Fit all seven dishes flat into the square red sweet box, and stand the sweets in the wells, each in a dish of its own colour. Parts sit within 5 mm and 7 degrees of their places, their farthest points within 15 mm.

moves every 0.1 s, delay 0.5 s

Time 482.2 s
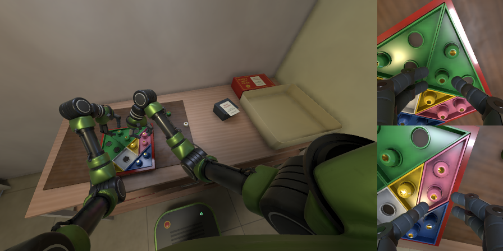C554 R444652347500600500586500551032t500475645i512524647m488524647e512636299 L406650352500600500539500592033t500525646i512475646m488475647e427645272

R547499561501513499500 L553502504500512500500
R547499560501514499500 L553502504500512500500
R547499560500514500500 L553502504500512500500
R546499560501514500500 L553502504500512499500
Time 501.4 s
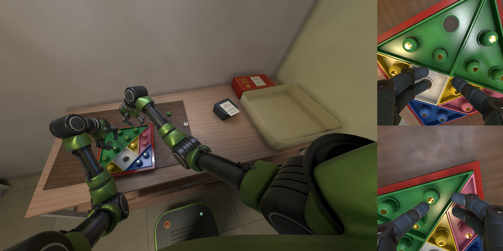C554 R432656367500600500600500500032t500475645i512524646m488524646e507628306 L410650335500600499535500594033t500525645i512475646m488475647e432651262

R575500512500511500500 L540502543501508500500
R575501512500511500500 L540502542500508500500
R574503511500511500500 L541502543500508500500
R571509511500511499500 L541502542500508500500
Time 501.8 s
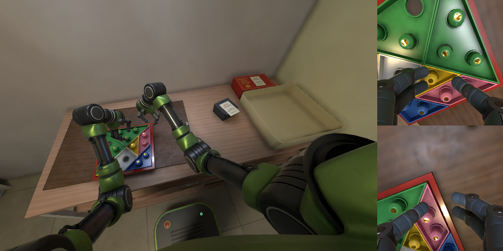C554 R454654371499600500599501489032t500475645i512524646m488524646e519636305 L423651349500600500542500591033t500525645i512475646m488475647e435648269

R565516510500510499500 L541502543501508500500
R549522507500508499500 L540502543501508500500
R530524504 L539502543501508500500
R514518501 L539502542501508500500
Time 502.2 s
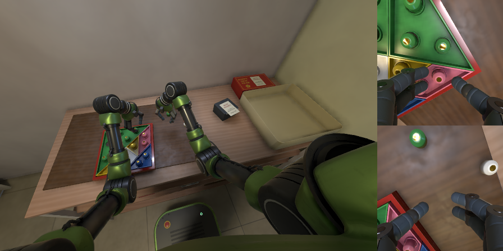C554 R478654375499600501597501477032t500475645i512524646m488524646e531642303 L435652363500600499550501587033t500525645i512475646m488475647e439643278

L539503542501508499500
L539505542501509499500
L538509541501508500500
L535515537501508500500
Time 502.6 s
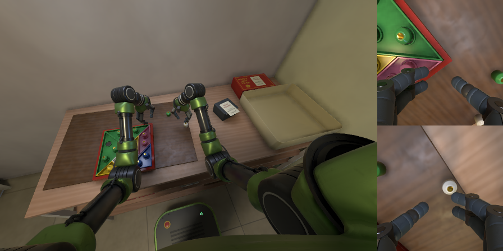C554 R495659378500600501595501468033t500475645i512524646m488524646e537645300 L446653375500600499556501583033t500525645i512475646m488475647e442639285

L530521531501506500500
R500499499 L520522521
L511520511501502500500
L504513504
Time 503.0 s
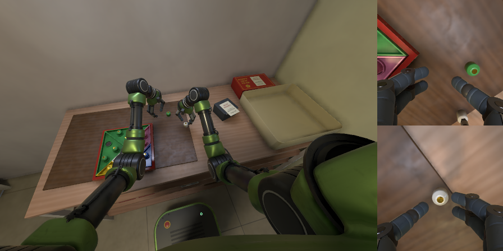C554 R499663378500600501594500466033t500475645i512524646m488524646e539647298 L458654389500600499563501578033t500525645i512475646m488475647e447630295

hold
L500502499
hold
hold
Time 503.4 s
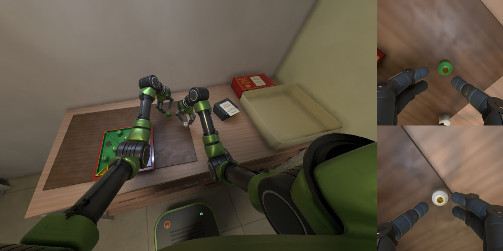C554 R499663378500600501594500466033t500475645i512524646m488524646e539647298 L468660400500600499569501573033t500525645i512475646m488475647e451621302

hold
hold
hold
R499499499
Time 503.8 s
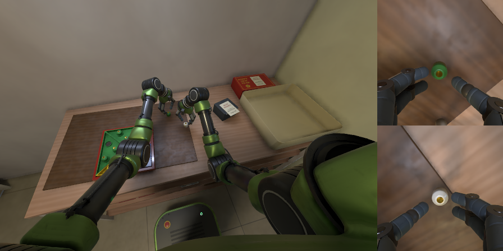C554 R499663378500600501594500466033t500475645i512524646m488524646e539647298 L469663401500600500569500572033t500525645i512475646m488475647e452620303

L499499498
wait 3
L499504499
L499510499500501499500
L500515499
L500516499
L500514499
L500511499
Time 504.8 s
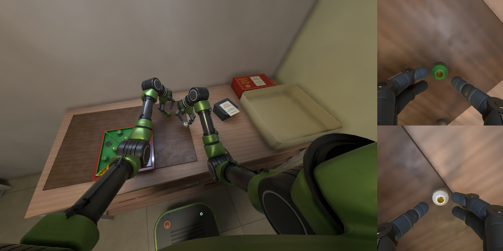C554 R499663378500600501594500466033t500475645i512524646m488524646e539647298 L469664401500600500569500572033t500525645i512475646m488475647e452620302

L500507499
hold
hold
hold
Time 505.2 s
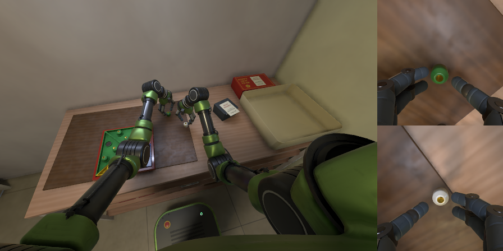C554 R499663378500600501594500466033t500475645i512524646m488524646e539647298 L469668401500600500570500571033t500525645i512475646m488475647e451621302

hold
L500499499500499500500t500496500i500505500m500506499
hold
L500499499500498500500t500496500i500505500m500506500
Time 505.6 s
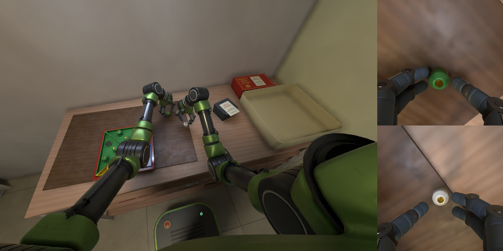C554 R499663378500600501594500466033t500475645i512524646m488524646e539647298 L469671401500600500570500571033t500525645i512475646m488475647e451621302

Lt500496500i500505500m500505500
L499499498501498500500t500496500i500505500m500504500
L499497498t500501500i500505500m500500499
L499489498t500498499i500501499m500502499
L499479498t500494498i500503499m500505499
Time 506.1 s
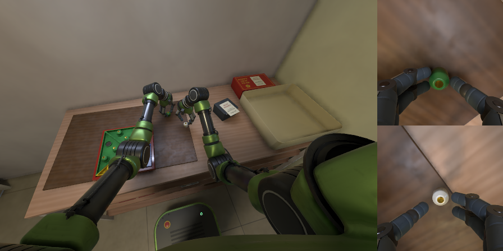C554 R499663378500600501594500466033t500475645i512524646m488524646e539647298 L469671401501600500569500572025t500522645i512480646m488480646e451621302

L495463495500499500500t500491497i500504498m500506499
L487454490500497500500t500494498i500504499m500504499
L472459479500493500500t500494498m500505498
L457472469499490500500i500505498m500506498
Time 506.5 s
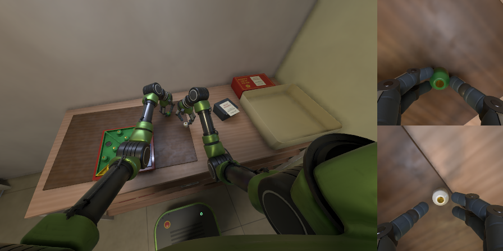C554 R499663378500600501594500466033t500475645i512524646m488524646e539647298 L469670401500600500568499573023t500522646i512482647m488481646e451622301

L446487461499487500500t500493498i500506498
L441495458499486500500t500492498m500507498
L440500456499486500500i500506498
L440502456500486500500
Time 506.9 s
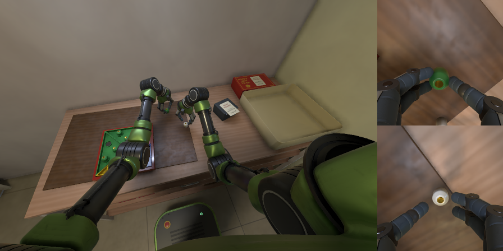C554 R499663378500600501594500466033t500475645i512524646m488524646e539647298 L467660399500600501567499574021t500520645i512482647m488482647e451622301

L440502456500485500500
L440502456500485501500
L440502456499485501500
L441502456499485500500
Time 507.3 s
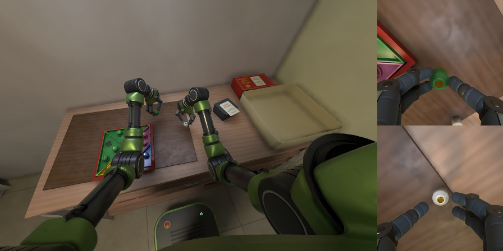C554 R499663378500600501594500466033t500475645i512524646m488524646e539647298 L451655388501600500556499583020t500520645i512482646m488482646e445630294

L441502457499485500500
L441502457499484500500
L440502457499485500500
L440503456500485500500
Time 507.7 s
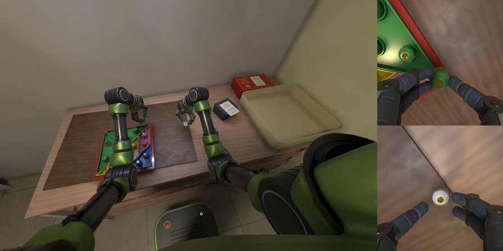C554 R499663378500600501594500466033t500475645i512524646m488524646e539647299 L432656375501600501542499591020t500520645i512482646m488482646e438639284

L441502457500485501500
L444502459500485501500
L454501466499488501500
L466501474499491500500
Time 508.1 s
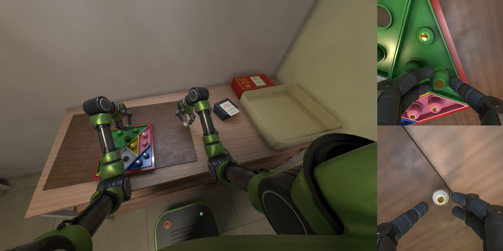C554 R499663378500600501594500466033t500475645i512524646m488524646e539647299 L413657362501600500527499596020t500520645i512482646m488482646e432644275

L480500484
L490500492500497500500
hold
L500499499
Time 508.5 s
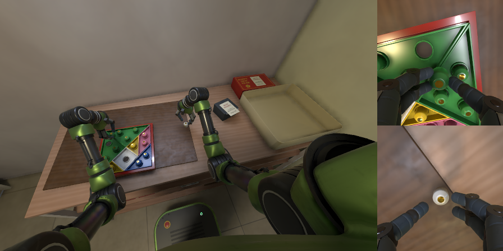C554 R499663378500600501594500466033t500475645i512524646m488524646e539647299 L395658349501600501510499599020t500520645i512482646m488482646e427648267

hold
hold
hold
hold
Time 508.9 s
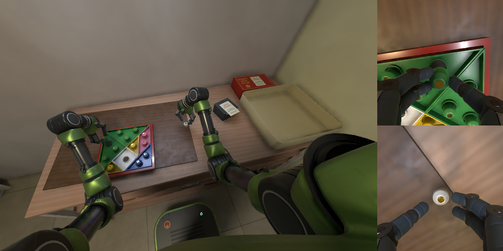C554 R499663378500600501594500466033t500475645i512524646m488524646e539647299 L388658344501600500504500600020t500520645i512482646m488482646e425649264

hold
L502499500
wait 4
R500505499499500500500 L501505498
R500511499 L501511497
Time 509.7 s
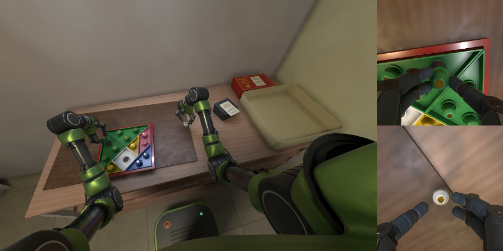C554 R499663378500600501594500466033t500475645i512524646m488524646e539647299 L388658344501600500504500600020t500520645i512482646m488482646e425649264

R500516499 L501516496
R501517499 L501517497
R501515499 L501516497
R501512499 L501515498
R501507499 L500512499
L500510499
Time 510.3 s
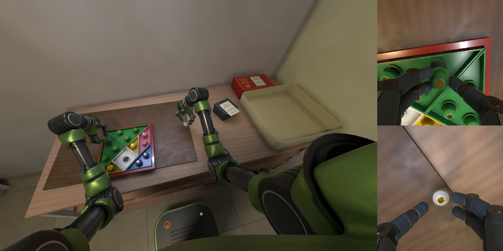C554 R499665378500600500594500466033t500475645i512524646m488524646e539647299 L388659344501600500504500600020t500520645i512482646m488482646e425649263

Lt500493498m500508497
hold
L501501499
hold
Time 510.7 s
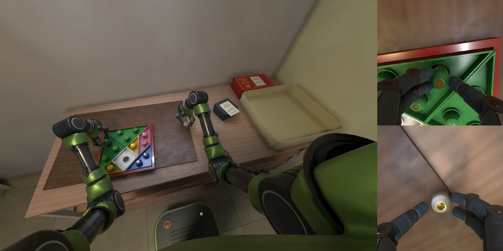C554 R499670378500600499594500466033t500475645i512524646m488524646e540648297 L388665343501600500504500600020t500520645i512482646m488482646e427650260

hold
hold
hold
hold
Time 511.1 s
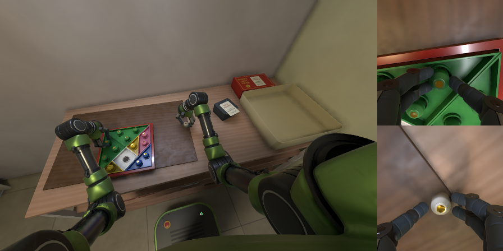C554 R499671378500600500594500466033t500475645i512524646m488524646e540648297 L388667343501600500504500600020t500520645i512482646m488482646e427651259

hold
Rt500504500i500496500m500495500 L501500499500499500500t500496499i500503499m500504499
Lt500501500i500501500m500501500
R501500500500499501500t500504500i500496500 L501500499500498500500t500502500i500498500m500498500
R501500500500498501500t500504500i500496500m500495500 Lt500503500i500497500m500497500
Rt500504500i500496500m500495500 L500500500500498500500t500503500i500496500m500496500
R501498499500498500500t500499500i500496500m500495500 L500498500t500503500i500496500m500496500
R501490499t500501500i500499500m500499500 L500490500i500496500
R500479498t500505498i500497499m500497498 L500479499m500497500
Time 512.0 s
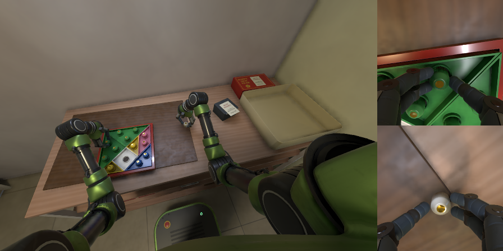C554 R499671378500600500594500466026t500478645i512521646m488521646e540648297 L388667343501600500503500600022t500521645i512482646m488482646e427651259

R495463496500499500500t500510497i500496498m500496498 L498463498
R488454490500498500500i500495498m500494498 L493451495500499500500
R474459480500494500500i500494498 L479453486500496501500
R460471469500490500500m500493498 L463464476500492501500
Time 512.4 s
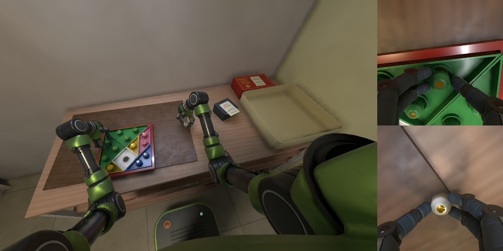C554 R499670378500600500595500468023t500478646i512519647m488518647e540648297 L388668343501600500501500600029t500525645i512478646m488478646e427651259

R449486461500487500500 L449479468499488500500
R443495457500486500500 L442489464500487500500
R442500456500486500500 L440495463499486500500
R442501456500485500500 L440498462500486501500
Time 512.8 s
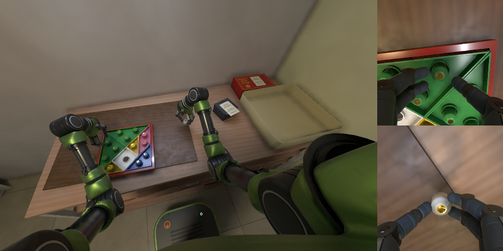C554 R497662377500600500595500469020t500481645i512519646m488518646e539646299 L387659343501600500501500600032t500525645i512476646m488476646e425649262

R443501456499485500500 L441498463500486501500
R443501456499485501500 L444499465500487501500
R442502456499485501500 L454499471499489501500
R442502456500485501500 L466499478499492501500
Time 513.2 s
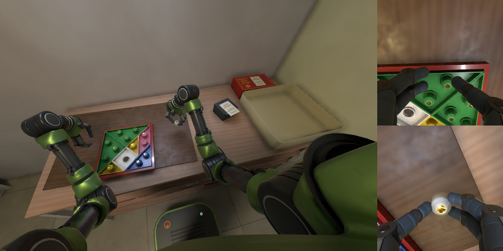C554 R484655367500600500598500480020t500481645i512519646m488518647e533646298 L374650335500600500491500600032t500525645i512476646m488476646e418647263

R442501456500485501500 L480498486500495501500
R443501456500485501500
R443501456500484501500 L497499497500499500500
R443502456500484500500 L500499499
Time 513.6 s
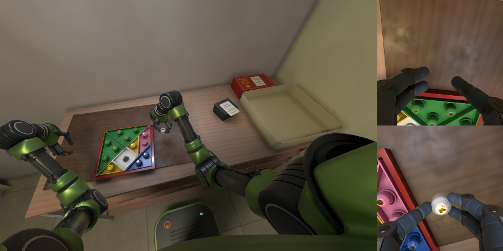C554 R463656352500600500600500498020t500481645i512519646m488518647e524645293 L353650322500600500474500597032t500525645i512476646m488476646e409645259

R443501457500485501500
R446501459500486501500
R456500465500488501500
R467500473500491501500
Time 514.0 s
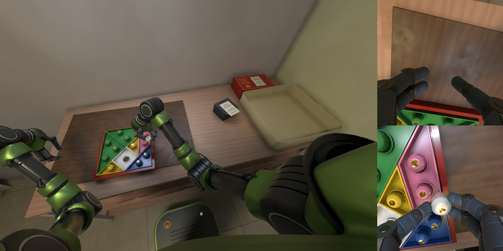C554 R444656339500600500599500515020t500481645i512519646m488518647e516643290 L346649318500600500469500595032t500525645i512476646m488476646e407644258

R481499484
R491500492500497500500
hold
hold
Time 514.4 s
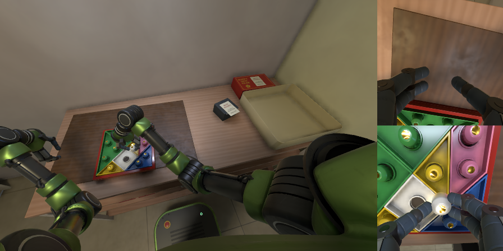C554 R429657327500600500596500529020t500481645i512519646m488518647e508640287 L346650318500600500469500595032t500525645i512476646m488476646e407644258

hold
R501505498500500501500
R502511498
R502517497
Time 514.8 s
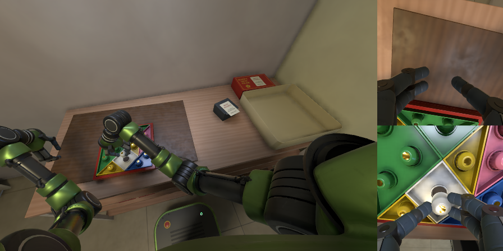C553 R420657321500600500593500537020t500481645i512519646m488518647e504638286 L346650318500600500469500595032t500525645i512476646m488476646e407644258

R502518497
R501517497
R501516498
R501513499
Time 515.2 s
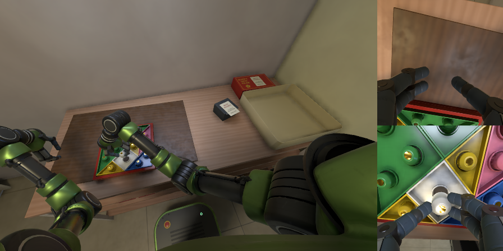C554 R420658320500600500593500537020t500481645i512519646m488518647e503638286 L346650318500600500469500595032t500525645i512476646m488476646e407644258

R501510499
R501506499
R501503499
hold
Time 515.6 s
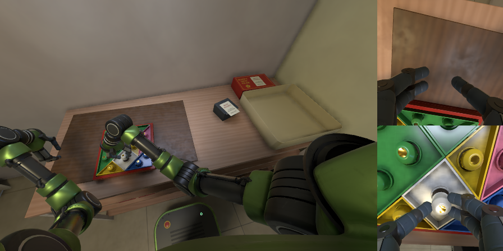C554 R420664320500600500593500537020t500481645i512519646m488518647e505640284 L346650318500600500469500595032t500525645i512476646m488476646e407644258

hold
hold
R501499500500501500500t500504499i500497499m500496499
Rt500501500i500499500m500499500
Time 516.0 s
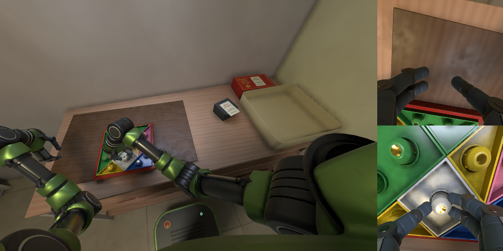C554 R420667319500600500593501537020t500481645i512519646m488518647e506640284 L346650318500600500469500595032t500525645i512476646m488476646e407644258

R501499499500502500500t500498500i500502500m500502500
Rt500497500i500503500m500503500
R501500499500502500500t500496500i500504500m500504500
R501498499
R501491500m500504500
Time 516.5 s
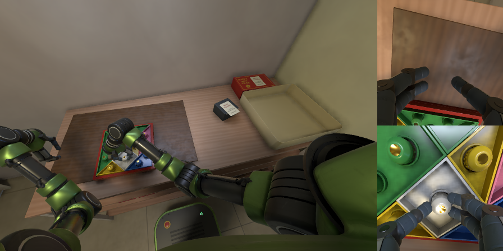C554 R420667319500600500593500537021t500481645i512519646m488518647e506640284 L346650318500600500469500595032t500525645i512476646m488476646e407644258

R502480500t500499500i500502500
R503463501t500499500
R508451504500501500500
R520451513500504500500
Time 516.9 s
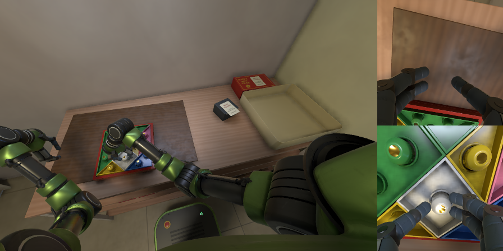C554 R420667319500600500594500535028t500477645i512522646m488521647e506640284 L346650318500600500469500595032t500525645i512476646m488476646e407644258

R535460524500507500500
R548473533500510500500
R555483538500511500500
R558489539500512499500
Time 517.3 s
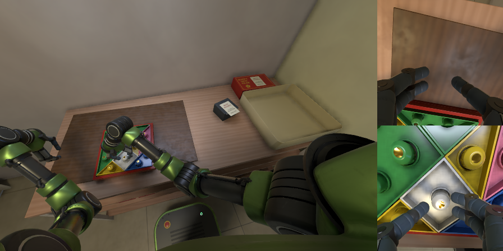C554 R420661320500600500594500535032t500475645i512524647m488524647e504639285 L346650318500600500469500595032t500525645i512476646m488476646e407644258

R559492540500512499500
R559492540500512499500
R559493540500512499500
R559493540500513499500
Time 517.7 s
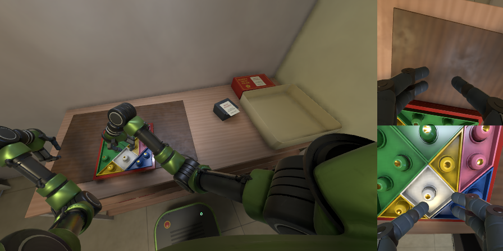C553 R428649326499600500596501529032t500475645i512524647m488525647e506638289 L346650318500600500469500595032t500525645i512476646m488476646e407644258

R559493540500513500500
R559493540500513500500
R559493540500513499500
R558493539501513499500
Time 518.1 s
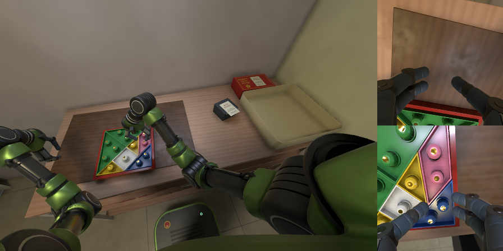C554 R446646338500600500599500516032t500475645i512525647m488525647e514641293 L346650318500600500469500595032t500525645i512476646m488476646e407644258

R555493537501513499500
R545494531501511500500
R534495523500508500500
R521497514
